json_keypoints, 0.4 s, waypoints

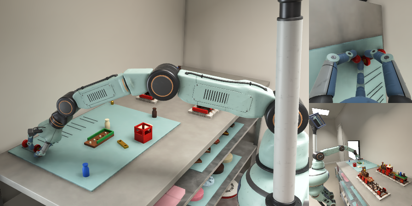R 770 312 33, 55 25 -80, 72 -63 30, 24, tips 0 -20 147, 17 10 146, -18 11 146. Base. Camera -183 981 683, 50 -78 -39, -84 -54 1
{"arm": {"points": [704.6, 282.8, 128.4, 754.6, 326.1, 25.9, 786.4, 298.4, 39.3], "thumb": [0.0, -19.6, 146.7], "index": [17.2, 10.0, 146.4], "middle": [-18.0, 10.8, 146.3]}, "base": [0.0, 0.0, 0.000]}

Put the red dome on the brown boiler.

{"arm": {"points": [704.5, 282.8, 126.4, 761.3, 320.3, 26.7, 779.6, 304.3, 34.4], "thumb": [0.0, -14.6, 145.7], "index": [12.5, 7.3, 145.2], "middle": [-13.6, 7.0, 145.5]}}
